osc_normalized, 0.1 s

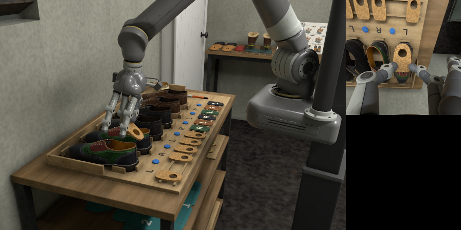R 499 343 197, 10 2 -100, -20 98 0, 28, tips 0 -27 176, 30 113 167, 0 24 178, -30 112 166. Base. Camera -135 1151 641, 46 -80 -39, -86 -50 2

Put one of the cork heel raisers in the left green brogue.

[0.041, 0.021, -0.007, 0.010, -0.055, 0.002, 0.83, 0.000, 0.000, 0.000, 0.000, 0.000, 0.000, 0.000, 0.000, 0.000, 0.000, 0.000, 0.000, 0.000, 0.000, 0.000]
